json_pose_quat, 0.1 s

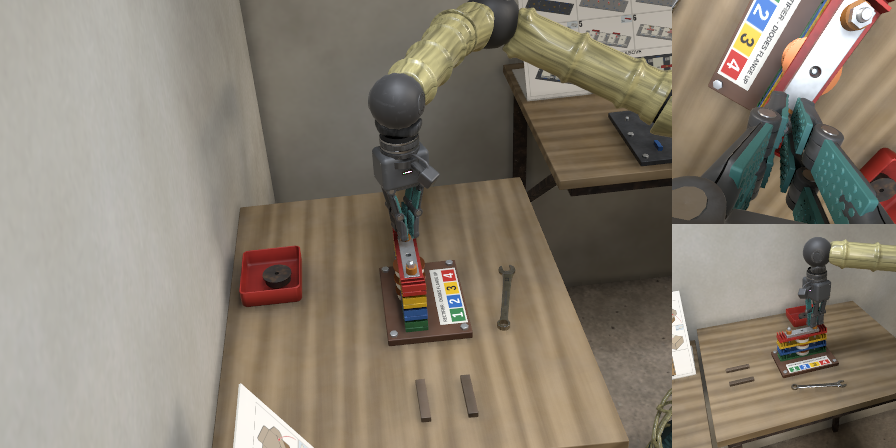R 740 -181 142, 1 0 -100, 100 6 1, 7. Camera 1057 947 951, -14 -82 -56, -96 24 -11
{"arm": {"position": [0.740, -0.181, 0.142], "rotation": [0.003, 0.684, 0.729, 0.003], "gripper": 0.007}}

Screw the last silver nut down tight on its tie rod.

{"arm": {"position": [0.741, -0.182, 0.142], "rotation": [-0.001, 0.831, 0.557, 0.002], "gripper": 0.000}}
